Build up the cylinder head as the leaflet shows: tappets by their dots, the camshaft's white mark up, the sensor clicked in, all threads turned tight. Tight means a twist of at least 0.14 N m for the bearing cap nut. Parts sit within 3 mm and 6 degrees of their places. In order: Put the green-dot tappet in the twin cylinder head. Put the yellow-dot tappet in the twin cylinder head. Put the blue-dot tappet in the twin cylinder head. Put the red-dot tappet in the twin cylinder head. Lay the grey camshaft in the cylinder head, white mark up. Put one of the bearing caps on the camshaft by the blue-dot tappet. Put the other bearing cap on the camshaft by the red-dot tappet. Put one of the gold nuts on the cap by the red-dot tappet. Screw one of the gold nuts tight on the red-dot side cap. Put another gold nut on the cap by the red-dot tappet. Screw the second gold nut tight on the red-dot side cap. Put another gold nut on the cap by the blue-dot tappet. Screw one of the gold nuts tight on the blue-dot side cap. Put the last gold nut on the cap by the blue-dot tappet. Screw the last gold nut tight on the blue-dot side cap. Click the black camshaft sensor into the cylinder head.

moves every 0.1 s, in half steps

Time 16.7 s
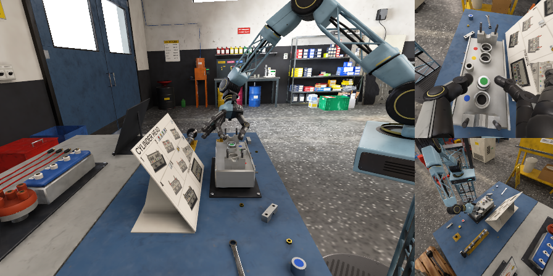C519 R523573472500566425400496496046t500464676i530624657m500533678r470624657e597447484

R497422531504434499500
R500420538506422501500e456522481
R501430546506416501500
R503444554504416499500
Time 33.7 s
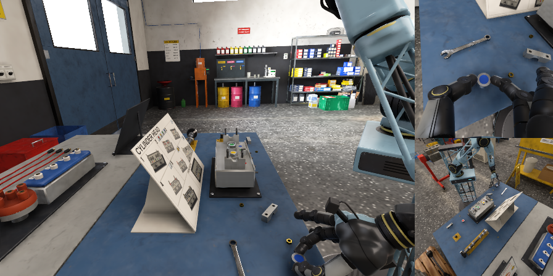C519 R549603343437570533543496590026t500474675i530612667m500524678r470612667e573457379

R491428549500516500500i500492505r500492505e533440553
R487416570500524500500i500493504r500493504e541430567
R484410582500528500500i500492504r500492504e548426575
R482410589500530500500
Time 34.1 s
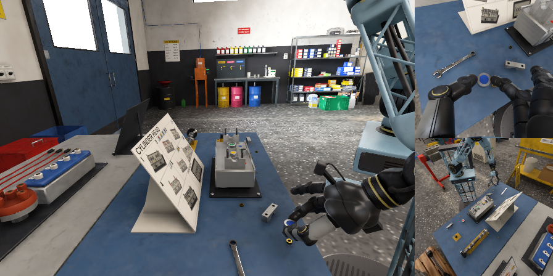C519 R547588355442570542556497583026t500474675i530603672m500524678r470603672e581443392

R482410592503530500500i500494503r500494503
R482410592503532500500t500508498i500494503r500494503
R482408592502532499500
R481414595500532500500
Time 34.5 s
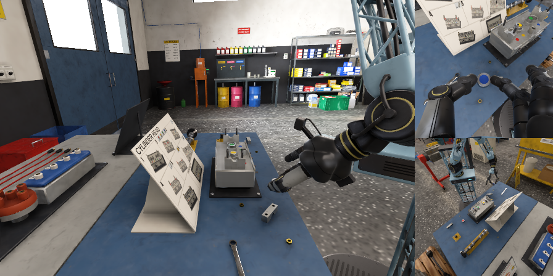C519 R543569374452570553572497569026t500474675i530596676m500524678r470596676e594429406

R481426600500532500500
R479446607503532500500
R473466617503532500500
R472484625503532500500
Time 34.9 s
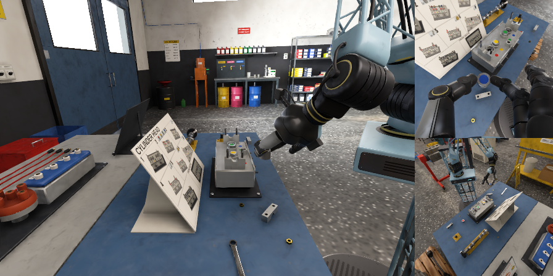C519 R539558396465570562585497552026t500474675i530595676m500524678r470595676e605422416

R475494631500532500500
R475500631500532500500
R476502630500532500500
R475508628503530500500e479512548
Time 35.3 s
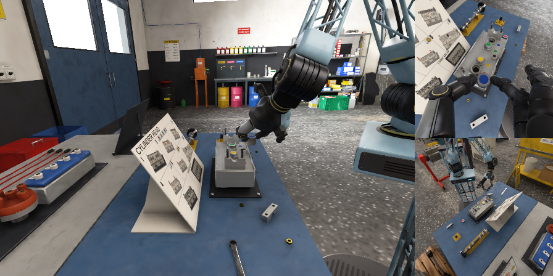C519 R534557422480570568595496531026t500474676i530595676m500524678r470595676e605421425

R474516627503530500500
R475526625501530502500
R476534623500530500500
R477538621500530500500
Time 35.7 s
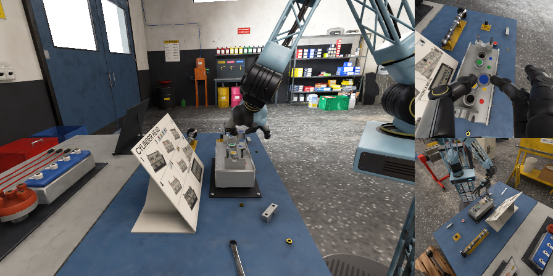C519 R529562448495570571599496510026t500474676i530595676m500524678r470595676e599426435

R476540620501530502500
R478540613501526502500
R481540600501524502500
R485538577500518500500
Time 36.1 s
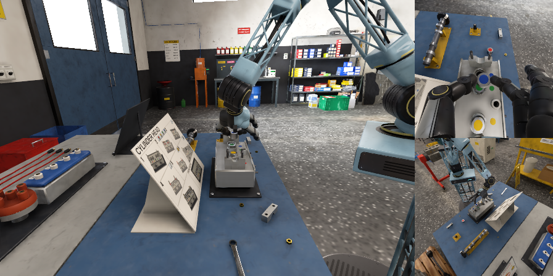C519 R524570471510570571599496490026t500474676i530595676m500524678r470595676e590434445

R489534547500512500500
R495522522
R499512508
R500504503501500502500
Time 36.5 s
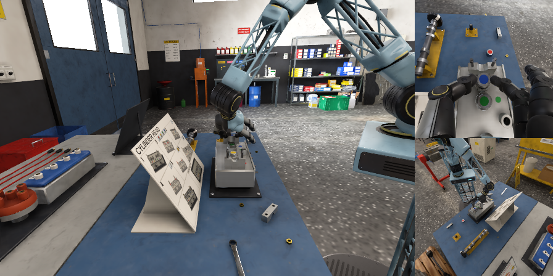C519 R523576478514570570599496485026t500474676i530595676m500524678r470595676e585438448

hold
hold
hold
R500504497
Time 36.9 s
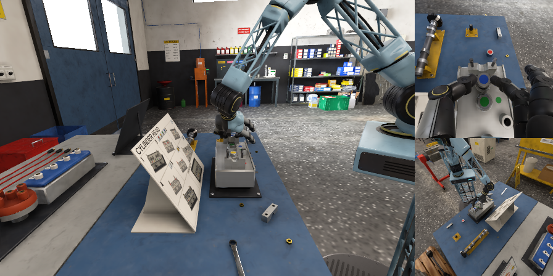C519 R523576478514570570599496485026t500474676i530595676m500524678r470595676e585438448

R500510497
R500516497
R500520500
R500520500
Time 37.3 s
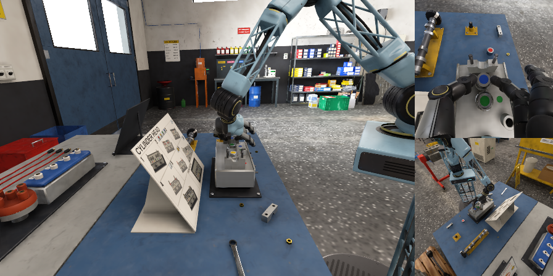C519 R523579477514570570599496484026t500474676i530595676m500524678r470595676e583440448

R500518500
R502512499
hold
R500502500
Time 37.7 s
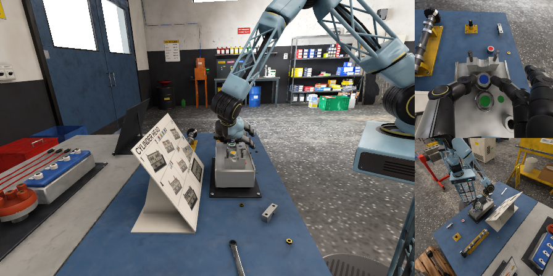C519 R523582477514570570599496485026t500474676i530595676m500524678r470595676e581441449

hold
hold
Rt500505499m500493498
Rt500499500m500499500
Rm500501500
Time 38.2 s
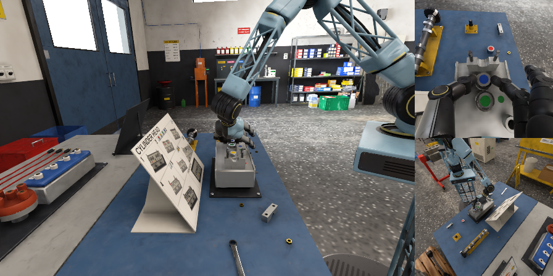C519 R523582477514570570599496485028t500473676i530595676m500525678r470595676e581442449

Rt500499500
Rt500499500m500501500
hold
Rt500495500i500502499m500505500r500502499
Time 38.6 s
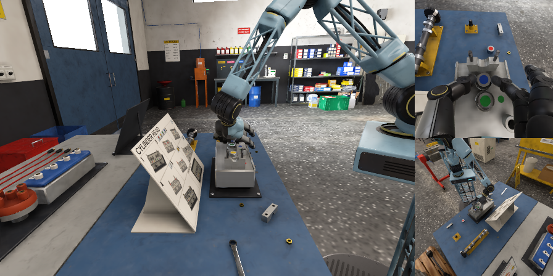C519 R523582477514570570599496485031t500472676i530595676m500526678r470595676e581442449

Rt500493500i500515492m500508500r500515492
Ri500520488r500520488
Ri500520487r500520487
Rt500498500i500516489r500516489
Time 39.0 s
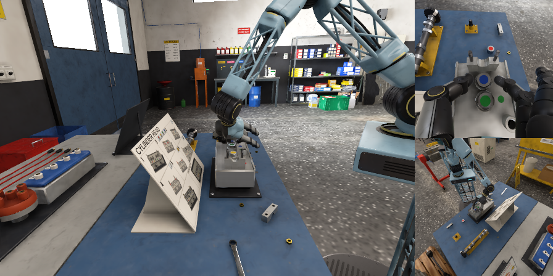C519 R523582477514570570599496485045t500465676i530615665m500533678r470615665e581442449

Ri500511492r500511492
R500496500t500499500i500507494r500507494
R500492500i500503497r500503497
R500476500
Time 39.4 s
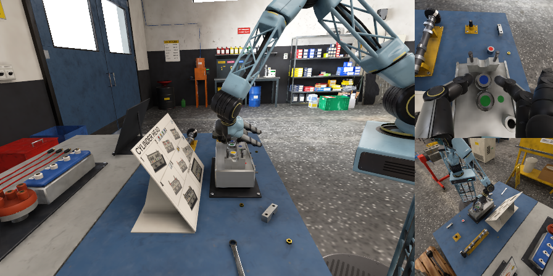C519 R523581477514570570599496485046t500465676i530621661m500534678r470621661e582441449

R500456500i500505496r500505496
R501434502500502500500i500505496r500505496e538470500
R503418503500508500500
R503422510500524500500i500501499r500501499
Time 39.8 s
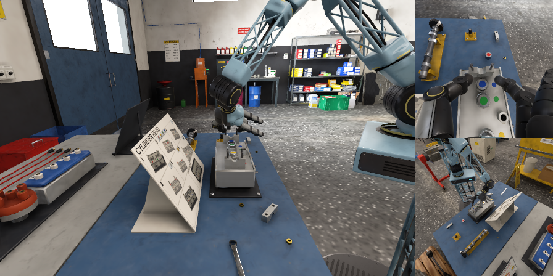C519 R523567478516570570598496481046t500464676i530624658m500534678r470624658e589435448

R502440519500544500500
R504466527499562498500
R505488535499574498500
R507498538500582500500r500502498
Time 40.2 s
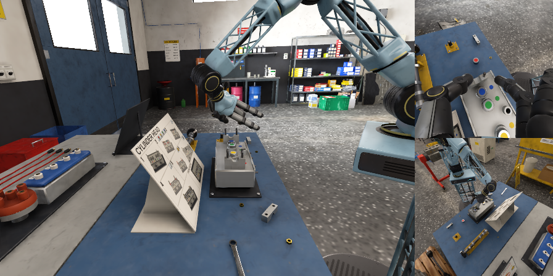C519 R525560483544571556581496441046t500464676i530623658m500534678r470623658e586438451

R509502539500584500500
R508502542498586501500
R511502542498586501500
R511502542498584501500
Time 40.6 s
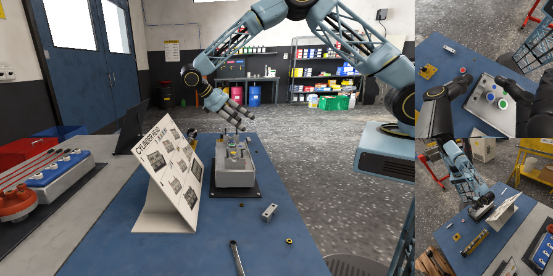C519 R527560490567572521534497406046t500464676i530623658m500534678r470623659e579449461

R513502541500584500500
R516502541500586500500
R517502543498586501500
R517502543498584501500
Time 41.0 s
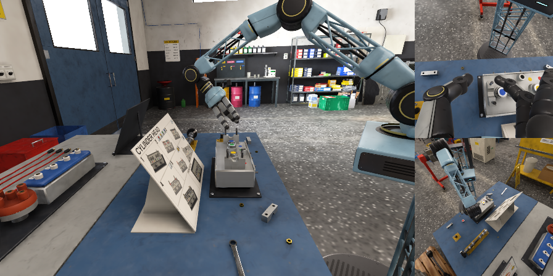C519 R529560497566572481476497403046t500464676i530623658m500534678r470623659e579456474

R518500542500584500500
R520502541500586500500
R521502542498586501500
R521500539500586503500
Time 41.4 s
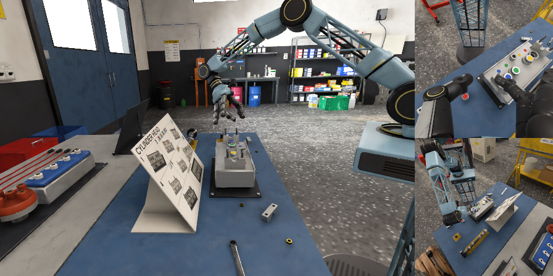C519 R532560504545573448426497433046t500464676i530623658m500534678r470623659e587456485

R520500538501586502500
R522504536501586502500
R523510538501586502500
R522528536501584502500
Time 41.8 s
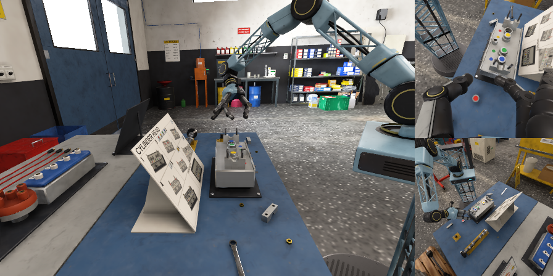C519 R536562511508574433401497486046t500464676i530623658m500534678r470623659e601449491

R521556532501584502500
R520588531500582500500
R522610531500582500500e534498524
R521620529503578500500e526506525
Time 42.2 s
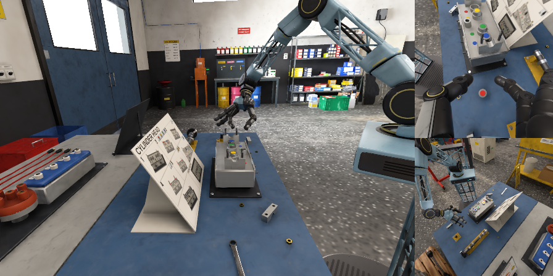C519 R538579517471573439409498541046t500464676i530623658m500534678r470623659e610447495

R520620525503570500500e522514531
R515602519503554500500
R512576511503536500500
R507546505503520500500
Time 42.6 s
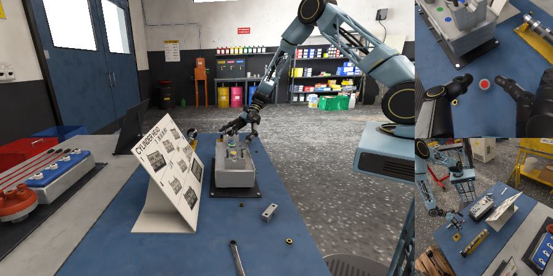C519 R540598521453574452427497568046t500464676i530623658m500534678r470623659e613451502

R504524502
hold
R500502500
hold
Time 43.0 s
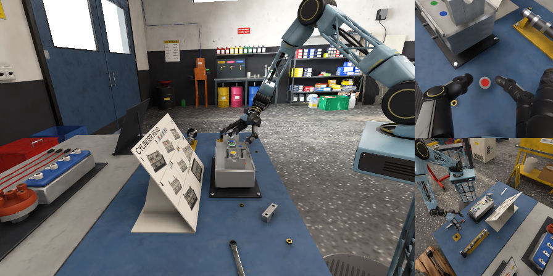C519 R540600521452574453428497570046t500464676i530623658m500534678r470623659e613452503

hold
hold
R498506501
R497514503
R497524505
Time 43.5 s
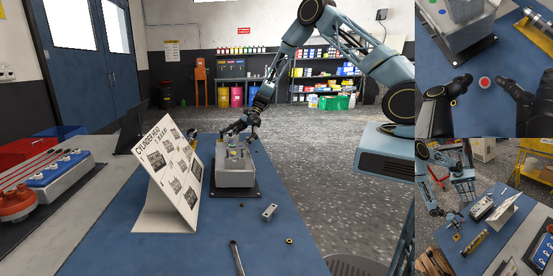C519 R540601521452574453428497570046t500464676i530623658m500534678r470623659e613453504

R498528504
R500530503
R500524500
R500516500
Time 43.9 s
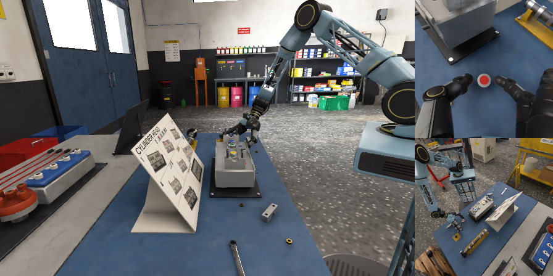C519 R540607522452574453428497569046t500464676i530623658m500534678r470623659e612457507

hold
hold
hold
R500500500t500502500m500498500r500502498
Rt500505500m500495500
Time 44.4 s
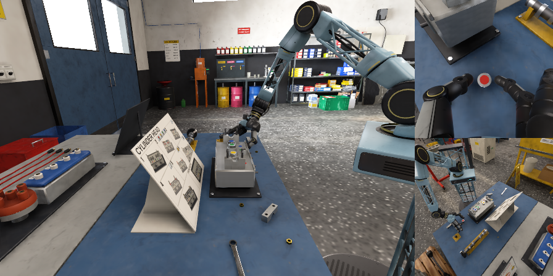C519 R540607522452574453428497570045t500465676i530623658m500533678r470622659e611457507

Rm500495500
Rt500505500m500495500
Rt500505500m500495500
Rt500505500m500495500
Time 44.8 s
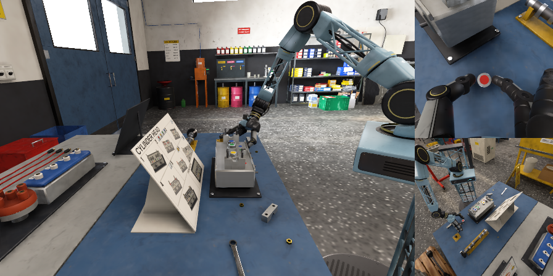C519 R540607522452574453428497570033t500471676i530623658m500527678r470622660e611457507

Rt500505500m500495500
Rt500505500m500495500
Rt500502500m500497499
Rt500505498i500499500m500491497r500501499
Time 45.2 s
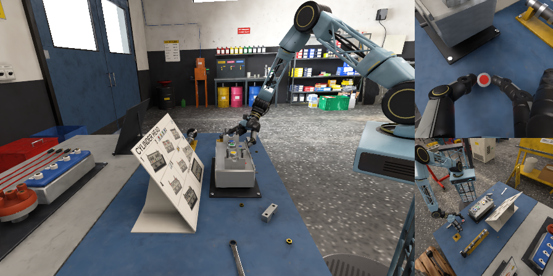C519 R540607522452574453428497570029t500473676i530623659m500525679r470622660e611457507

Rt500508497i500495504m500486495r500496503
Rt500509496i500492507m500485494r500493506
Rt500510497i500493506m500484495r500492506
R500494500i500494504r500494504
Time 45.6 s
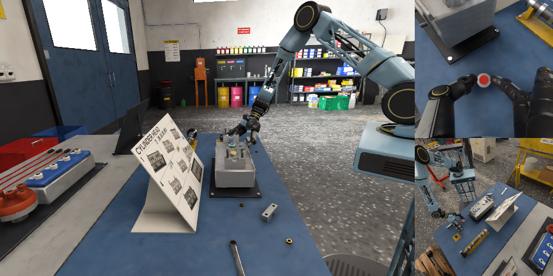C519 R540608522452574453428497570026t500474675i530613667m500524678r470613667e611457507

R500484500i500495504r500495503
R499466493i500497502r500494504
R497446484502496499500r500492505
R493420469502492499500
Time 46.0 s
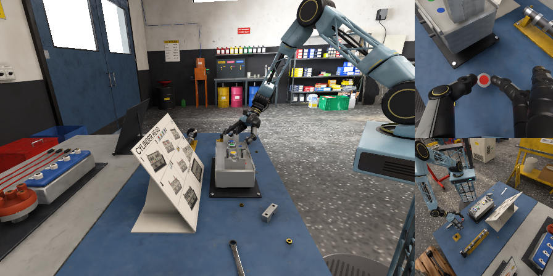C519 R539599520453575453427497569026t500474676i530608670m500524678r470605672e613453504

R489402458500488500500i500499501e505436437
R486390444499486498500
R485386437499482498500r500498501
R484384436499482498500
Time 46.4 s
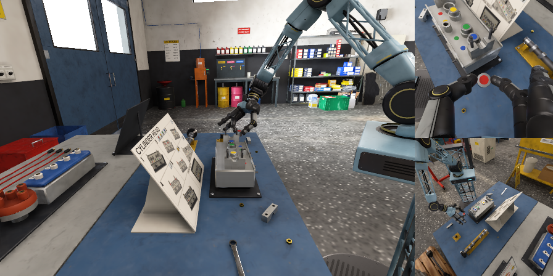C519 R537577508458575449421497561026t500474676i530606671m500524678r470602674e615439489

R484384436498482501500
R484390433498482501500i500502499r500498501
R484398426497480500500
R481422413499480498500
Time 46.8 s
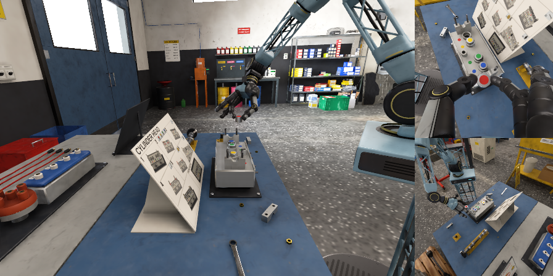C519 R534556494464575444414497551026t500474676i530607671m500524678r470600674e620427475

R475448399499482498500
R473476383497482500500
R472496379498482501500
R472520379498482501500
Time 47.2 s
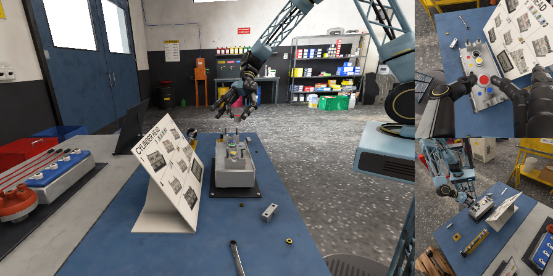C519 R529552471472575440408497540026t500474676i530608670m500524678r470600674e621423465

R471538382500482500500e465506479
R475558386499482498500e453516489
R476570394500482500500e446524497
R479574404498484501500
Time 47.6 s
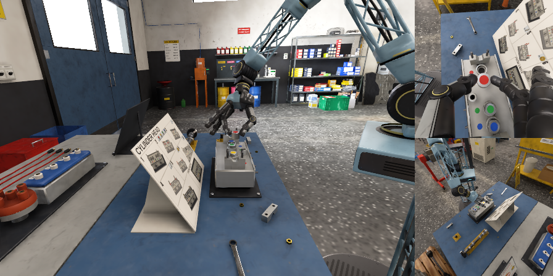C519 R524564448480575437404497527026t500474676i530608670m500524678r470600674e612426462

R482572417498488501500
R488558443500492500500
R494542467
R497522487501498502500
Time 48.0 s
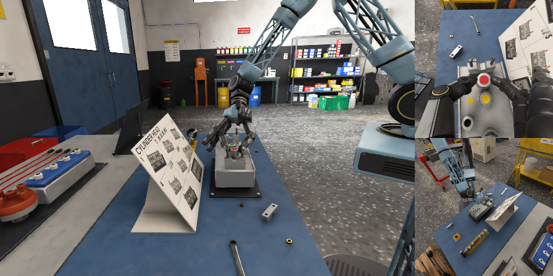C519 R522575437484575435403498522026t500474676i530608670m500524678r470600674e603432464

R499510496
hold
hold
hold
R500506500
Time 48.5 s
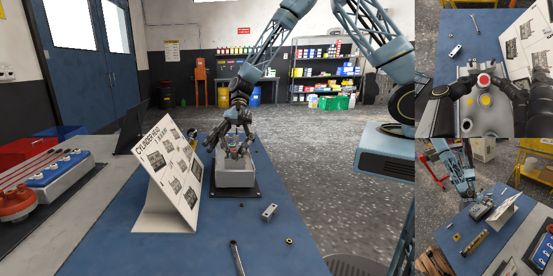C519 R522576437483575435402497522026t500474676i530608670m500524678r470600674e602432464

R500510500
R500518500
R500520500
R500522500
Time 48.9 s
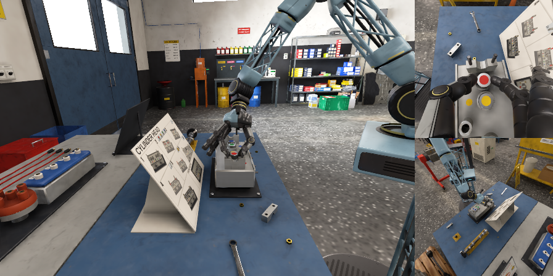C519 R522579437483575435402497522026t500474676i530608670m500524678r470600674e600434466

R500518500
R502512499
R500506500
R500502500
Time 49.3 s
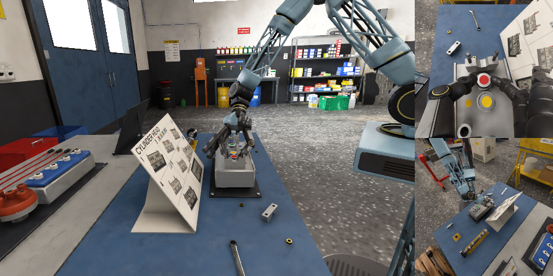C519 R522582437483574435402497522026t500474676i530608670m500524678r470600674e599435467

hold
hold
hold
Rt500505499m500492498
Rt500501500m500499500
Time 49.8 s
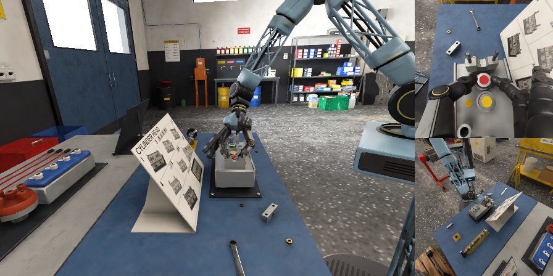C519 R522582436483575435402497522027t500474676i530608670m500524678r470600674e599436467

Rt500499500m500501500
hold
Rt500499500m500500499
Rt500499500m500501500
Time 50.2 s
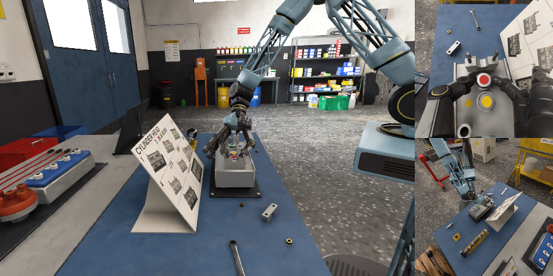C519 R522582437483575435402497522030t500472676i530608670m500526678r470600674e599436467

Rt500495500i500501499m500505500r500502499
Rt500492500i500509494m500507500r500513492
Rt500494500i500513490m500505500r500518488
Rr500518487
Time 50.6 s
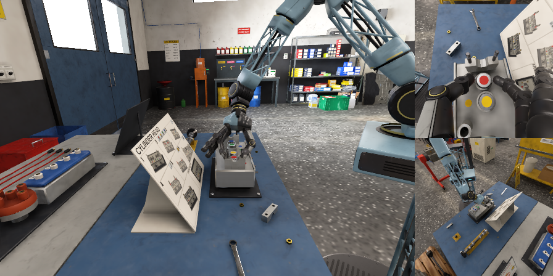C519 R522582436483575435402497522042t500467676i530614666m500532678r470610669e599436467

Ri500509492r500513490
Ri500506495r500508493
R500496500r500505496
R500490500
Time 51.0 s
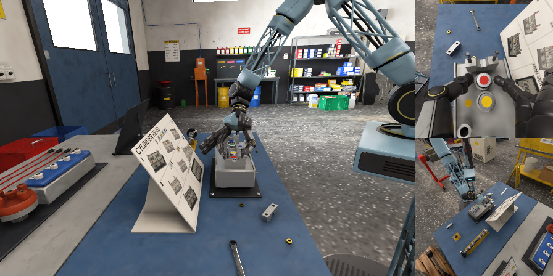C519 R522582437483575435402497522043t500466676i530624658m500532678r470623658e599435467

R500476500i500500499
R500462500
R500452503i500501499
R498452504
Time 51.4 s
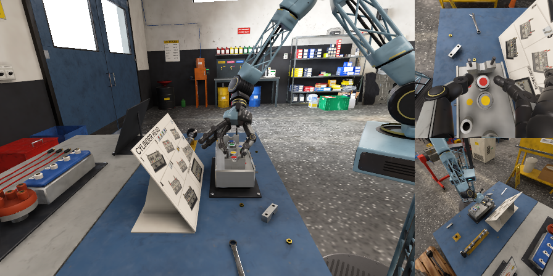C519 R521575437483575436402497522043t500466676i530624657m500532678r470624657e602432464

R498462507r500500499
R498476504
Rr500501499
hold
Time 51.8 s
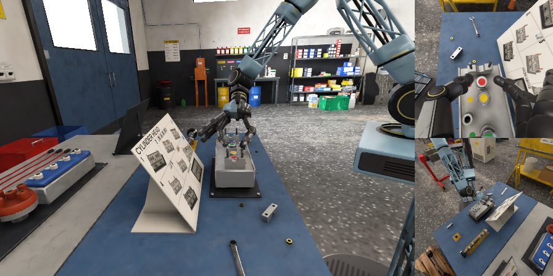C519 R521569438483575436402497522043t500466676i530625657m500532678r470624657e605429462

R500500500
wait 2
Rt500497501i500498502m500503501r500498502
Rt500485505i500490508m500517504r500490508
Rt500462505i500480514m500535504r500479515
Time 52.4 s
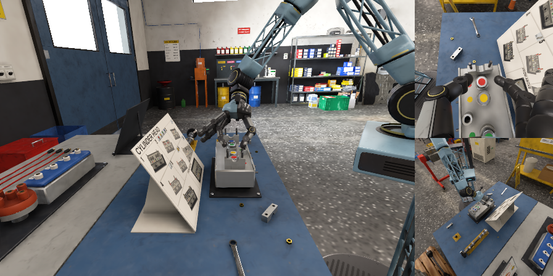C519 R521569438483575435402497522050t500462677i530623659m500536680r470623659e605429462

Rt500448500i500471518m500550500r500472518
Rt500455496i500475514m500539497r500475514
Rt500471494
Rm500512496
